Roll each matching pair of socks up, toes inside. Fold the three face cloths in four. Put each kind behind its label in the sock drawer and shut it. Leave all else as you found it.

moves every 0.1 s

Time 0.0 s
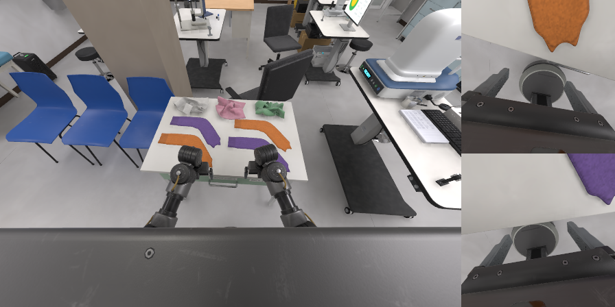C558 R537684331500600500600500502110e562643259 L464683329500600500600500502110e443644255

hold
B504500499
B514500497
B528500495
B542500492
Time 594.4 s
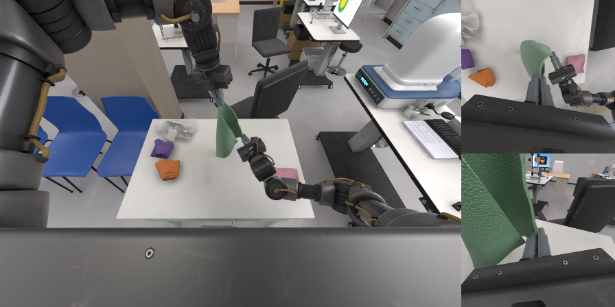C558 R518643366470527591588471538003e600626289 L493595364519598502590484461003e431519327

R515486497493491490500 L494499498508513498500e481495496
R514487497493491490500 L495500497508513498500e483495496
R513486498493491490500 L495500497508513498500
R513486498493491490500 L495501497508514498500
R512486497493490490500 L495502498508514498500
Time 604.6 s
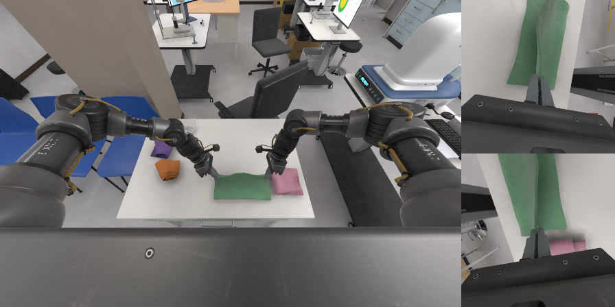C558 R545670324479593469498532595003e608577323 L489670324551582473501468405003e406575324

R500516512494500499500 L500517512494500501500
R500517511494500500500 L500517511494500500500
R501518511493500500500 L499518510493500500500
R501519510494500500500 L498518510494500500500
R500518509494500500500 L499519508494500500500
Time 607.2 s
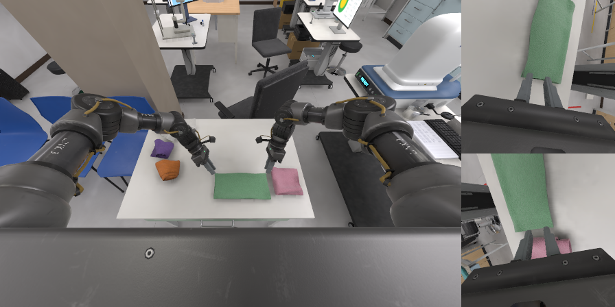C558 R547671335480586453499547588023e594576328 L483672333550576460501453412023e413576326

hold
L500500500
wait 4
R499499499502497501500 L497497501501499500500
R497498498503493502503 L494495501502499500500
R494496498505489502500 L489492503504499500500
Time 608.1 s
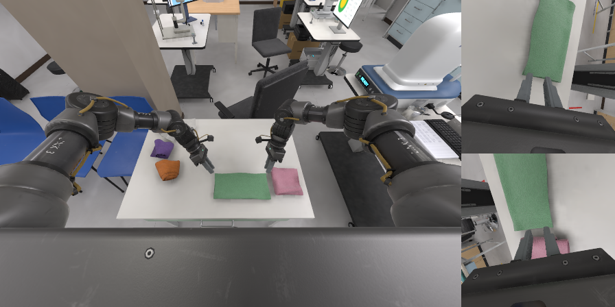C558 R547670334482587455493545589025e594575328 L481671334551577462501455411023e411575325

R491495497507485502504 L486490503504499500500
R489494497508483503500 L483488505505498501500
R489494497507483503500 L484488504505498501500
R488495496507483503500 L484488505505498500500
R488496496507484503504 L485488505505498500500
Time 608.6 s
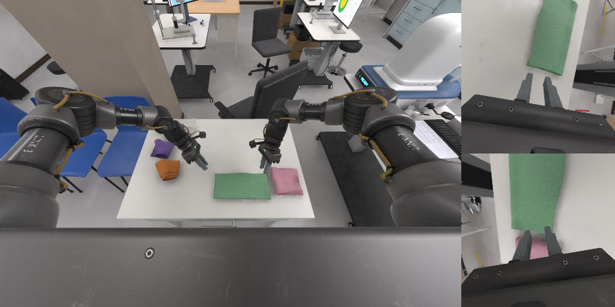C558 R541668333489592462465533588031e592572330 L473665336551580470505462407023e401569323

R487496496508483503500 L484488505505498500500
R486496497507483503500 L485488506505498500503
R485496496507483503500e488491505 L485489506505499500500
R484497496507483503503 L485488506505499500500
R484497497508483503500 L485488506505498500500
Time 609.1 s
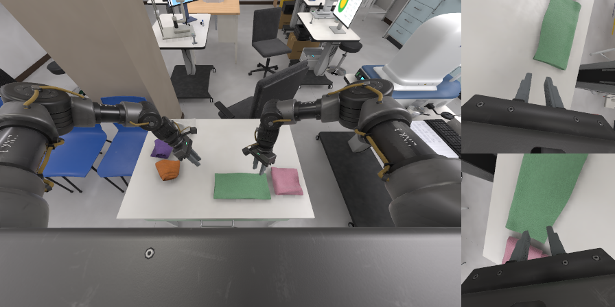C558 R534666331494596471439520577034e587568332 L465659339552583479507471405026e392564319

R484498496507483502500 L486488506504498501500
R484498496506483501500 L486489506505499501500e489487496
R484498496505483500503 L486489507505500502500
R483498495505482499500 L485489506505500503500
R482498495505482499500 L485489507505500503503
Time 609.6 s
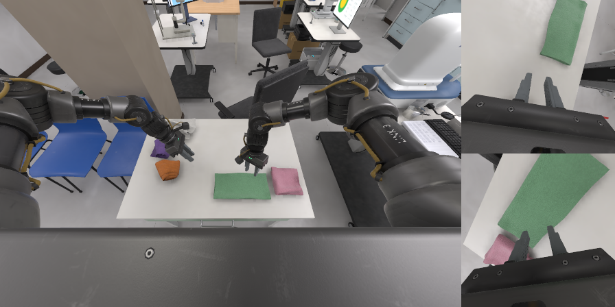C558 R526665329501598480419512557037e578566333 L458654342549586487510479403026e386558316

R481499495505482499500 L485490506506501503500
R481499495504483499503 L486490507506501503500
R479499494504482499500 L486489507506501503500
R478498495505482498500 L486489508505500502500
R476498495505482498500 L486489508505500502500
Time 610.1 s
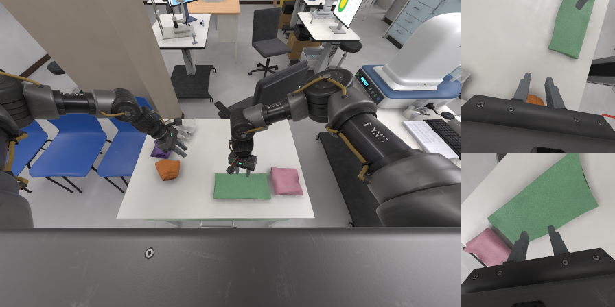C558 R516665326508599489405511531040e563564334 L451649346545589495509489401029e381552313

R475499495505482499500 L486488509506500503500
R474499495504482499500e464495496 L486488510506500503500
R473499494504482499504e463493495 L487487510505500503500
R471499495504485499500 L487486511506500504500
R468500494503488499505 L486485513507500506505e497484497
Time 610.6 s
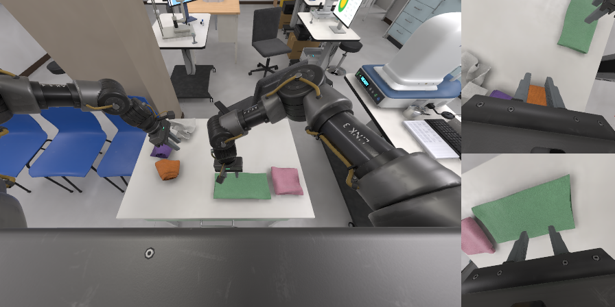C558 R502664324512599499401512503045e546561332 L444642351540592504510500400029e378547310

R463499494502493500500 L486482516508500508500e502479500
R461500493501497500500 L486481517509500510506
R465500494 L489483515508500510500
R473500496 L492486512506500507500
R485500498 L496493507503500504500
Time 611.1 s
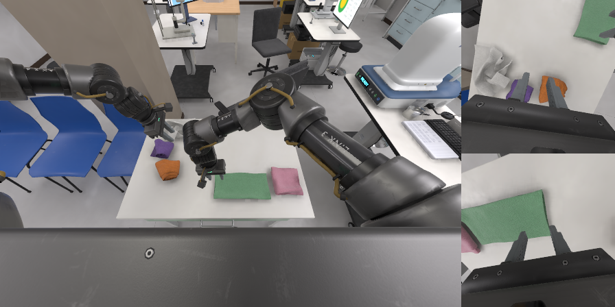C558 R486664321512599500401512499045e529562326 L438634358527595515509514401035e379538311

hold
hold
R501500500 L500500500
hold
R500502499 L500502500
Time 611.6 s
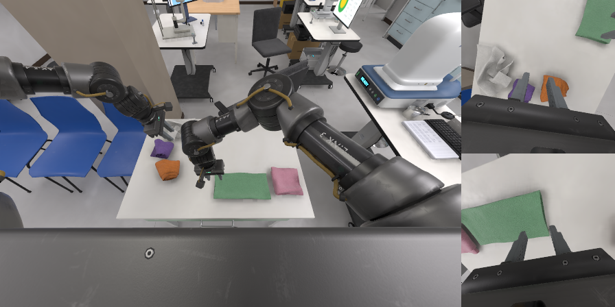C558 R485664321512599501401512499045e528563325 L438634358526595516509514401035e379538311

R500509500e500508500 L500508500e500508500
R500517500e500517500 L500517500e500517500
R500525500e500525500 L500525500e500524500
R500528500e499527499 L500529500e500527501
R500526500e499525499 L500526500e500525501
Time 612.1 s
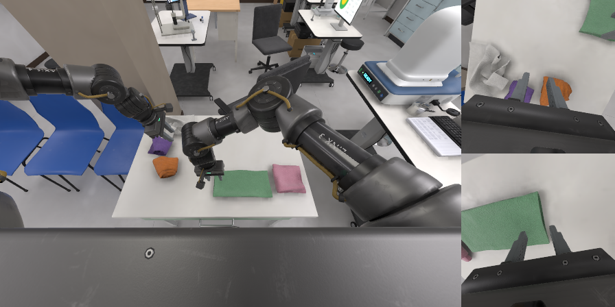C558 R485666320512599500401512499045e528563324 L438636358526595515509514401035e380538311

R500521500e500521500 L501521499e500521500
R500519500e501520501 L501518500e500519499
R501514500e501516501 L501514499e500517499
R501508500 L500508500
hold
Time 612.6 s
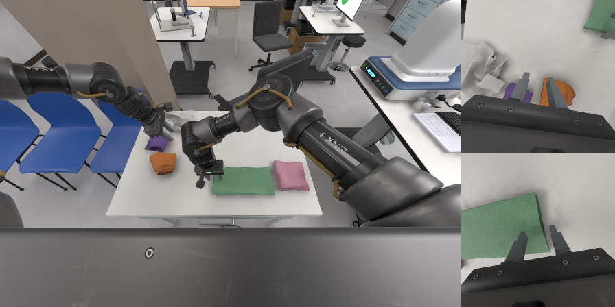C558 R486665320512599500401512499045e528563325 L438634358526595516509514401035e379538311

hold
hold
R500500500
hold
R500501500
R500503500
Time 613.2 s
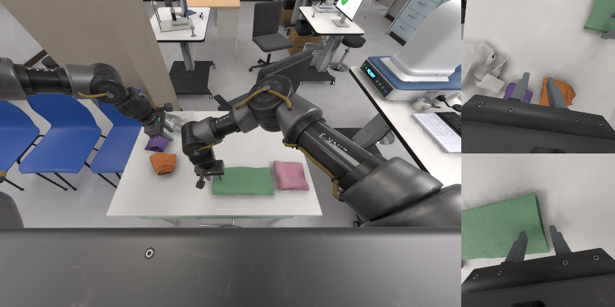C558 R485665321512599500401512499045e528563325 L438635358526595516509514401035e379538311

R500505500500499500500
R500506501
R501505500
R501503500
hold
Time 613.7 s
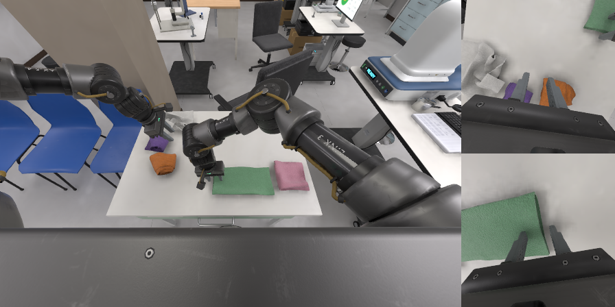C558 R486667321512599501401512498045e528565324 L438635358526595516509514401035e379538311

hold
hold
R500501500
R500504500e501507500
R500506500e500511499
R500506500e502512499
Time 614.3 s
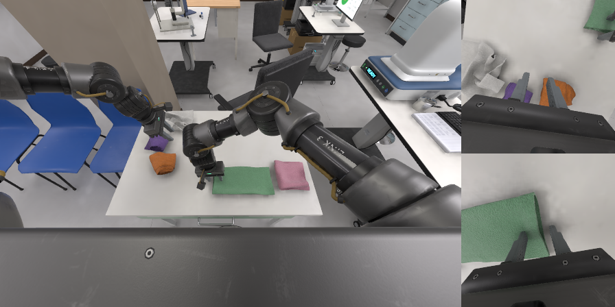C558 R486668321512599500401512498045e528567324 L438634358526595516509514401035e379538311

R500505500500500500500e502509499
R501507499
R500500500 L500499500
hold
R500500500 L500500501
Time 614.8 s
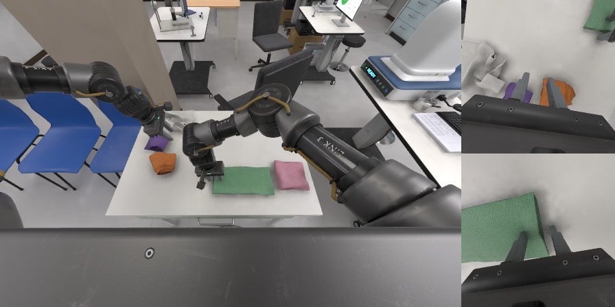C558 R485668321512599500401512498045e529568324 L438634358526595516509514401035e379538311

hold
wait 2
R501501499
hold
R501502499500500500495
R502502500500501499500
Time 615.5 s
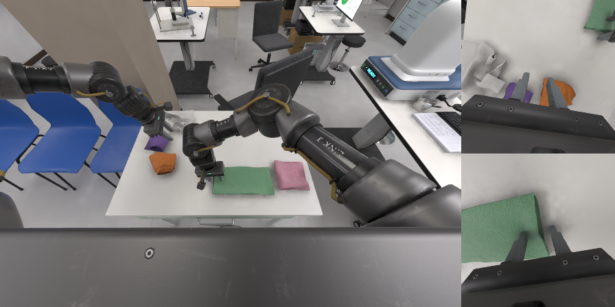C558 R486668321512599501401512498045e529568324 L438634358526595516509514401035e379538311

R503502500500501498491
R504502500500500497500
R504502500500500497494
R505502500500500496500
R505502500500500496495
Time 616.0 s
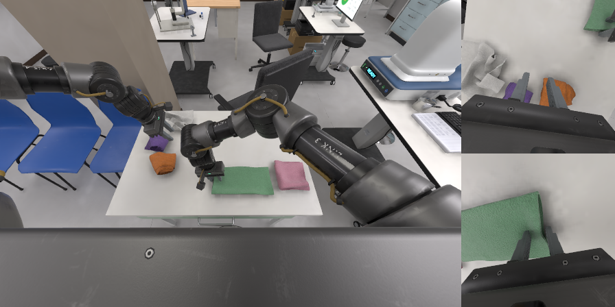C558 R487668321516599500401516499030e527568323 L438634358526595516509514401035e380538311

R506502500500500495500
R505502500500500495494
R506502500500500494500
R505502500500500496495
R506502500500500497500
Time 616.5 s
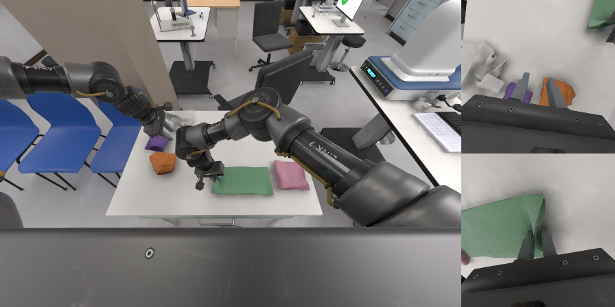C558 R488668321523597501403523499015e523568321 L438634358526595516509514401035e380538311

R506501500500500499492
R507500501500500499492
R506500501
hold
R502502500
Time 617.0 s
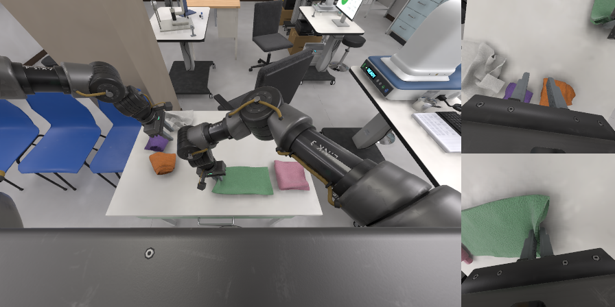C558 R490668321524597500403524499008e524568322 L438634358526595516509514401035e379538311

hold
hold
hold
R501502500
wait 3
R502496500500500502500
R503492500500500504500
R506486501500499507500
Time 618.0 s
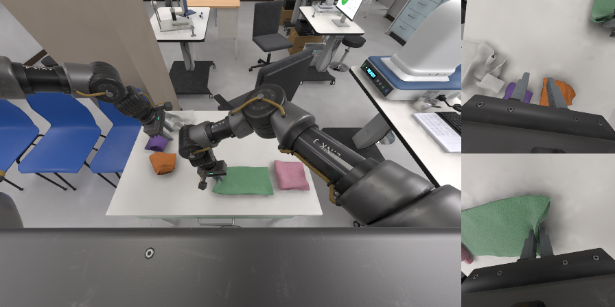C558 R491667321522597501403522499008e526567323 L438634358526595516509514401035e380538311

R508481500499499509500
R510478500499500510500
R511480500500500510500
R513481500500500509500
R515482500499500508500
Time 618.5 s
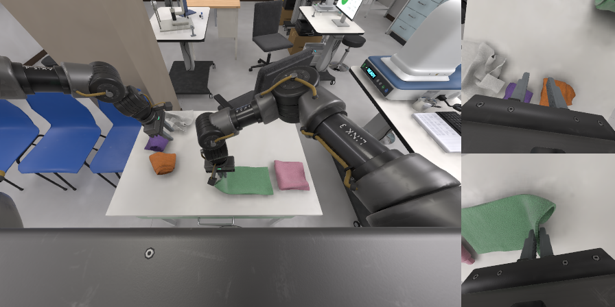C558 R496657321507600500400507498008e543560331 L438634358526595516509514401035e379538311

R517483500499500508500
R519484500500499508500
R520487499500499508500
R521489500500500508500
R521492500499500509500
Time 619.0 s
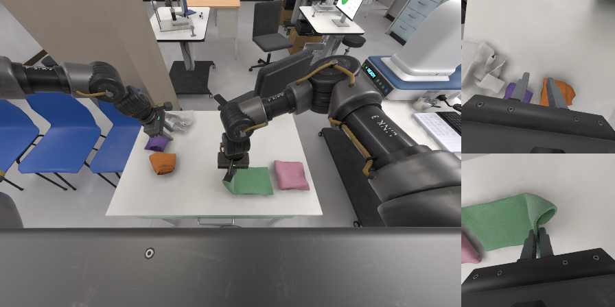C558 R504650321495600500400495497008e563557335 L438634358526595516509514401035e379538311

R522493500499500509500
R522494500499499509500
R523495500500499509500
R523496500500500510500
R523497499500500510500e551505488
